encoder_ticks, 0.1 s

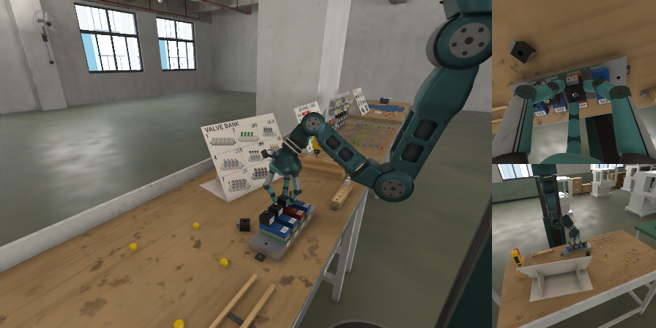R joints -18 4 124 22 -93 153, 395 148 98, 1 0 -100, -60 -80 -1, 33, tips 0 -25 152, 21 12 152, -21 12 152. Torso joints 750. Base. Camera 12 731 493, 63 -68 -38, -73 -68 1
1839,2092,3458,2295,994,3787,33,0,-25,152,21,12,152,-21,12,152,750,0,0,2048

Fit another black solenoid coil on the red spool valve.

1841,2085,3451,2296,1007,3780,18,0,-11,147,9,1,146,-8,-2,145,750,0,0,2048
